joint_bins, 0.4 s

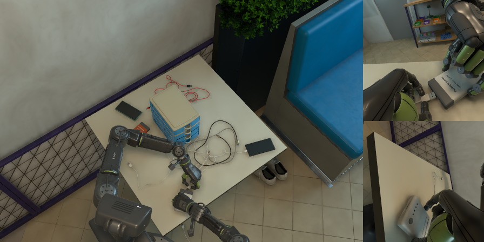R joints 102 13 -129 113 60 -5 -14, 343 100 18, 39 32 -86, -60 80 3, 40, tips 14 9 124, 14 83 125, 6 45 62, -10 43 56, -22 42 51. L joints 72 54 -93 96 119 -48 -33, 417 147 -3, -35 -20 -92, -46 89 -2, 4, tips 18 -33 106, 18 -59 109, 6 -45 63, -10 -43 56, -22 -42 51. Torso joints 311. Base. Camera 36 -402 1812, 27 43 -86, 82 -57 -2

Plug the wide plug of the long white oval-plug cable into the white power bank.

128 128 128 128 128 128 128 67 128 128 128 128 128 128 128 128 128 128 128 128 128 128 128 131 136 123 142 112 145 150 0 128 128 128 128 128 128 128 128 128 128 128 128 128 128 128 128 128 128 128
